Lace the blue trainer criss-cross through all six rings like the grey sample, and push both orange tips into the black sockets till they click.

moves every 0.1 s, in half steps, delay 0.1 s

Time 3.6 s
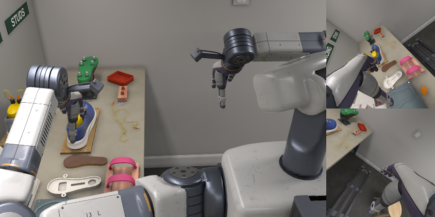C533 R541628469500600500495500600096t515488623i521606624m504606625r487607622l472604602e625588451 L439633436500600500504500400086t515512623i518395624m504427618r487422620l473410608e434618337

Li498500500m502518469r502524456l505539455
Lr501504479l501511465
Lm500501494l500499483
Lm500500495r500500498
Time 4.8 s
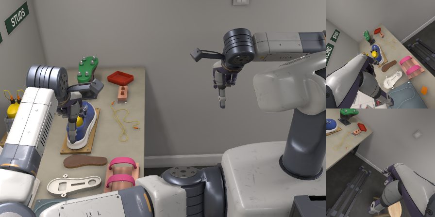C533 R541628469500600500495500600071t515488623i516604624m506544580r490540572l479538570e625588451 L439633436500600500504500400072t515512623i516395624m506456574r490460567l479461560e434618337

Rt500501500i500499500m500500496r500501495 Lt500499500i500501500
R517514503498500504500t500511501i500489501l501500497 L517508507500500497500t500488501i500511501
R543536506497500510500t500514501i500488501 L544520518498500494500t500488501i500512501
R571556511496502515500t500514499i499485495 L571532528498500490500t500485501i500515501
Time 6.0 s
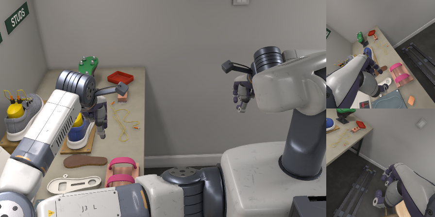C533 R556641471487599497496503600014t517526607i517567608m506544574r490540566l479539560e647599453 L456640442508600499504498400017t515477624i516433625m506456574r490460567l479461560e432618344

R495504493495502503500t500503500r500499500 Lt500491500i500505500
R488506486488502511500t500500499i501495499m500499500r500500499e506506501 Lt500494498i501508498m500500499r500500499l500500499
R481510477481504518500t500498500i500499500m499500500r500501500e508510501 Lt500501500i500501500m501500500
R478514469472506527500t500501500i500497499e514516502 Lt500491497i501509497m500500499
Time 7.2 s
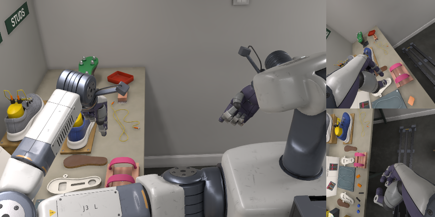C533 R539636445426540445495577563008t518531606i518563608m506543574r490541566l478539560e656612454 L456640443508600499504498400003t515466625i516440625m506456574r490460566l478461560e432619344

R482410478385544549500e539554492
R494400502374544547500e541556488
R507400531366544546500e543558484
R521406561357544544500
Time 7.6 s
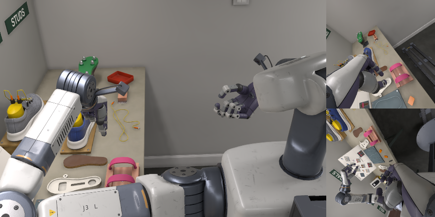C533 R535615443410472468473596492008t518530606i518563608m506543574r490541566l478539560e664621452 L456640442508600499504498400004t515467624i516440625m506456574r490460566l478461560e432618344

R537422587352542540500
R550446606348540538500
R564474619348538538500
R573506625348536541500
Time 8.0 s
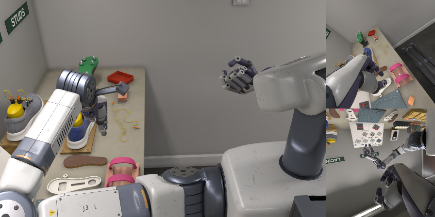C533 R543600464422452541440538430008t518530606i518563608m506543574r490541566l478539560e672632448 L456640443508600499504498400004t515467624i516440625m506456574r490460566l478461560e432618344

R581538626346534542500
R585568617351534541500
R586592598355536541500
R587614575360538540500
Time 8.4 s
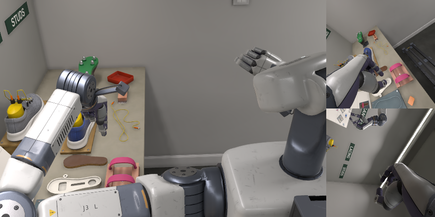C533 R560611490446505584427448456008t518530606i518563608m506543574r490541566l478539560e680641441 L456640443508600499504498400004t515467624i516440625m506456574r490460566l478461560e432618344

R584626553368538539500
R581632531376540536500
R576630508383540531500e525526463
R570624488394540526500
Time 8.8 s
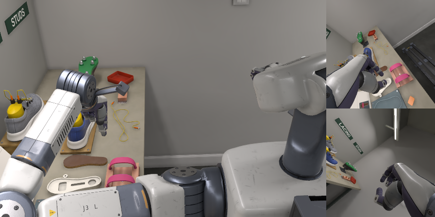C533 R578639499457565563445426538008t518530606i518563608m506543574r490541566l478539560e687647433 L456640443508600499504498400004t515467624i516440625m506456574r490460566l478461560e432618344

R562614473403538522500
R557602463412538518500
R549590455420536512500e516508474
R543576453433532508500e511510478
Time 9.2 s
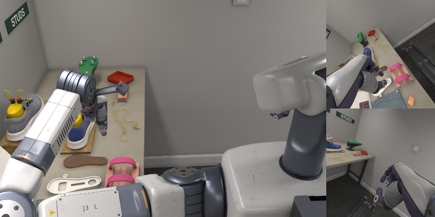C533 R590662491456587522472464589008t518530606i518563608m506543574r490541566l478539560e691650426 L456640443508600499504498400004t515467624i516440625m506456574r490460566l478461560e432619344

R537562455443526506500e509510479
R530548459453522503500
R524538464461518500500
R516526474473514500500
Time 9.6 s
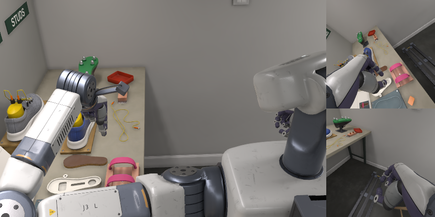C533 R597674481454589496491500600008t518530606i518563608m506543574r490541566l478539560e694652421 L456640443508600499504498400004t515467624i516440625m506456574r490460566l478461560e432618344

R510516483483508500500
hold
hold
hold
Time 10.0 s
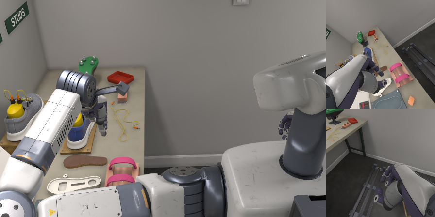C533 R599677478453588489496510599008t518530606i518563608m506543574r490541566l478539560e695652420 L456640443508600499504498400004t515467624i516440625m506456574r490460566l478461560e432618344

hold
R500500500 L501502502
L506508508500498497500e495508511
L511516519498498494500e487518524
L519526531497496492500e483520539
L527538542498496490500e481526553
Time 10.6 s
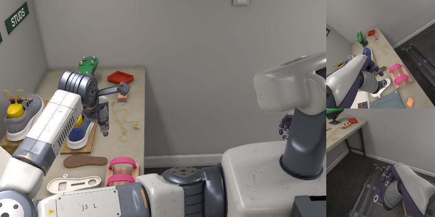C533 R599677478453588489495510599008t518530606i518563608m506543574r490541566l478539560e695652420 L457642444510600498505498400004t515467624i516440625m506456574r490460566l478461560e430620346

L541546552496496488500e478528562
L556552559497496485500e478534577
L570558565497494485500e481536591
L584560568497494485500e485542601
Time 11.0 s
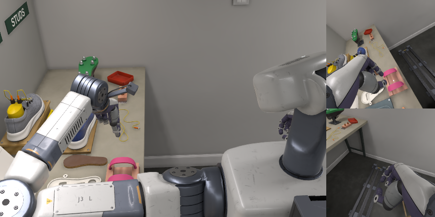C533 R599677478453588489495510599008t518530606i518563608m506543574r490541566l478539560e695652420 L465650454518598496508495400004t515467624i516440625m506456574r490460566l478461560e426625359

L598560566497496485500e492544611
L611558561497498485500e500544615
L622556556498498484500e511540620
L628550547500500486500e520536615
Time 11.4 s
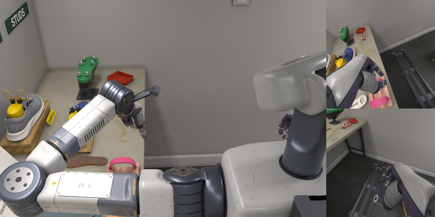C533 R599677478454588489495510599008t518530606i518563608m506543574r490541566l478539560e695652420 L485662467529596494510491401004t515467624i516440625m506456574r490460566l478461560e425634381

L631544537500500486500e527532611
L630538526500502486500e535528605
L624532516501502487500e537522594
L613526508502502489500e540518584
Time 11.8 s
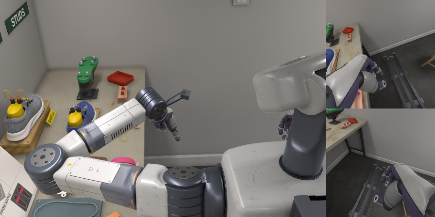C533 R599677478454588489496510599008t518530606i518563608m506543574r490541566l478539560e695652420 L512672475539592493509489401004t515467624i516440625m506456574r490460566l478461560e430641404

L600520500502502489500e541518572
L585516496503504490500e535516556
L567512494501504492500e527510542
L544508496e521508529
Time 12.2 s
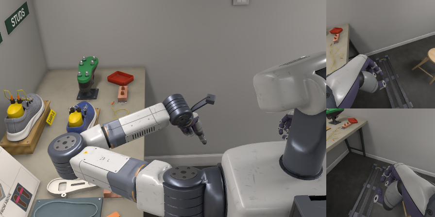C533 R599677478453588489495510599008t518530606i518563608m506543574r490541566l478539560e695652420 L533676476545589493506489401004t515467624i516440625m506456574r490460566l478461560e438645419

L524504496e512506516
Le505498507
hold
hold
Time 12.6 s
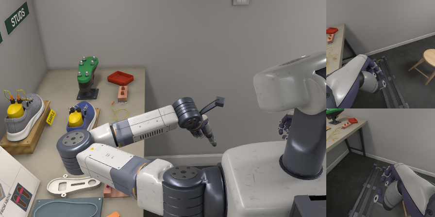C533 R599677478453588489495510599008t518530606i518563608m506543574r490541566l478539560e695652420 L540677475547588493505489401004t515467624i516440625m506456574r490460566l478461560e441645424

hold
hold
B501500502
B504500507
B509500513
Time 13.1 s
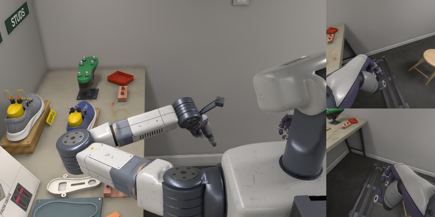C533 R599677478453588489495510599008t518530606i518563608m506543574r490541566l478539560e694652420 L540677475547588493505490401004t515467624i516440625m506456574r490460566l478461560e441645423

B513500519
B517500525
B522499531
B526498537
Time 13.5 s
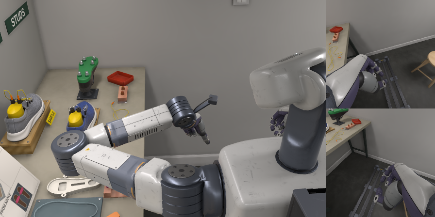C533 R592677485454588486490510599008t518530606i518563608m506543574r490541566l478539560e691652432 L533677479547588496510490401004t515467624i516440625m506456574r490460566l478461560e437645422

B531498542
B535496547
B540494552
B544492557
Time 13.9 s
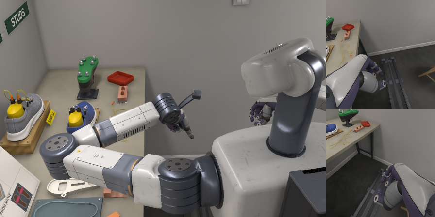C533 R577677500456588481478510597008t518530606i518563608m506543574r490541566l478539560e681652460 L519677486547588502522490403004t515467624i516440625m506456574r490460566l478461560e431645418

B548489561
B552486566
B556482569
B558478571
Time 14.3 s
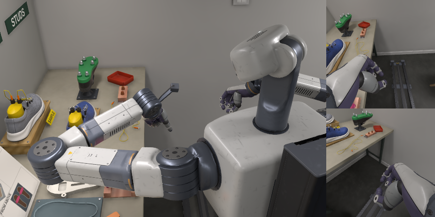C533 R553677521460588473461510591008t518530606i518563608m506543574r490541566l478539560e663652500 L499677497546588510540490409004t515467624i516440625m506456574r490460566l478461560e425645414

B560474574
B561469576
L500500500 B562464579
B561460579
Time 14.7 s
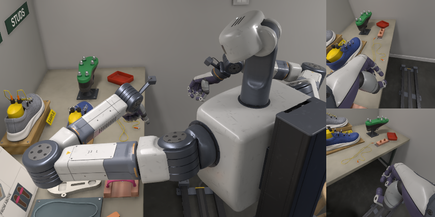C533 R525677543467588465441510580008t518530606i518563608m506543574r490541566l478539560e637652547 L477677508543588520559490420004t515467624i516440625m506456574r490460566l478461560e423645411

B559456579
L500500500 B557452580
B554448581
B551445581
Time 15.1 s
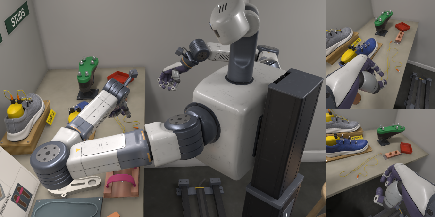C533 R497677563477588458424510564008t518530606i518563608m506543574r490541566l478539560e605652593 L459677517537588530576490436004t515467624i516440625m506456574r490460566l478461560e430645410

B546445578
B541443577
L500500497502500499500 B535443575
B531445572
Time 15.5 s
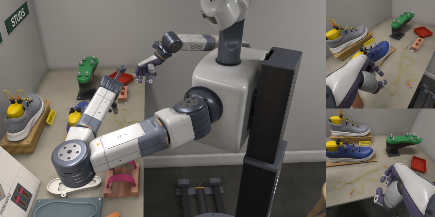C533 R473677576487588454411511544008t518530606i518563608m506543574r490541566l478539560e570652631 L446678523529588537589489456004t515467624i516440625m506456574r490460566l478461560e443645411

B527447569
B521449566
B517453561
B514457557
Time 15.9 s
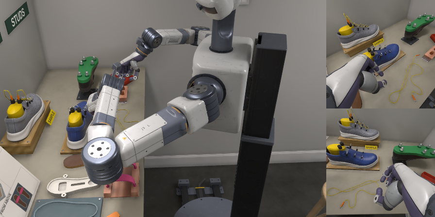C533 R456678582497588452404511525008t518530606i518563608m506543574r490541566l478539560e540652656 L441678524521588543596489475004t515467624i516440625m506456574r490460566l478461560e462645414

B510460553
L499500498 B507464549
B506469543
B504473538
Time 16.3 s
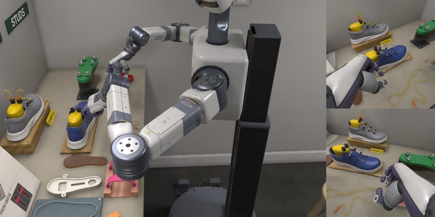C533 R446677582505588452401510509008t518530606i518563608m506543574r490541566l478539560e516652669 L440677523513588546599489491004t515467624i516440625m506456574r490460566l478461560e479645418

B502477533
B501481526
B501486520
B501490515
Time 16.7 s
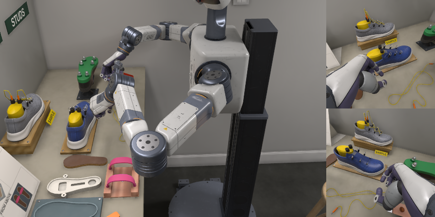C533 R441677581510588453401510499008t518530606i518563608m506543574r490541566l478539560e503652674 L442677522509588547599489501004t515467624i516440625m506456574r490460566l478461560e490645421

B500495508
hold
hold
hold
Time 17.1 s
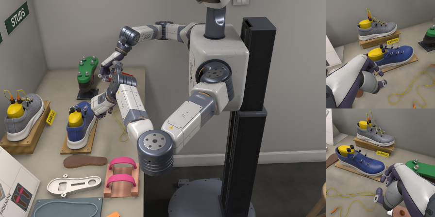C533 R440677580511588453401510496008t518530606i518563608m506543574r490541566l478539560e499652675 L442677521507588548599489504004t515467624i516440625m506456574r490460566l478461560e493645422

hold
R497504502498488501500
R496506505500476503500
R495508506498468504500
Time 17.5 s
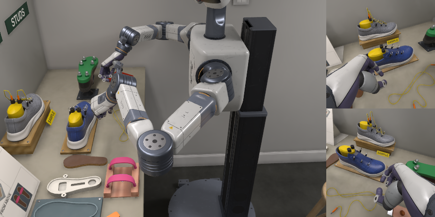C533 R440678581513588454401510491008t518530606i518563608m506543574r490541566l478539560e500652676 L442677521507588548599489504004t515467624i516440625m506456574r490460566l478461560e493645422

R495508506498462504500
R495510506498460504500
R495510506499460506500
R493510505499460506500
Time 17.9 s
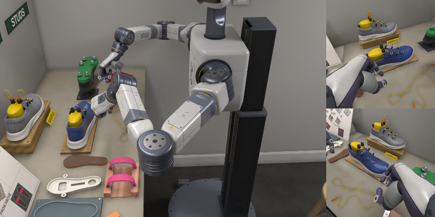C533 R439679582521588457405507469008t518530606i518563608m506543574r490541566l478539560e501652676 L442677521507588548599489504004t515467624i516440625m506456574r490460566l478461560e493645422

R493510505498460504500
R495512506498460504500
R495512506498460504500
R495510506498460504500
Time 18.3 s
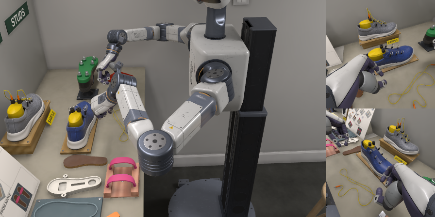C533 R438682583530588463417504444008t518530606i518563608m506543574r490541566l478539560e499654675 L442677521507588548599489504004t515467624i516440625m506456574r490460566l478461560e493645422

R495508506499460506500
R493510505499460506500
R493510505499460506500
R496510505498460504500
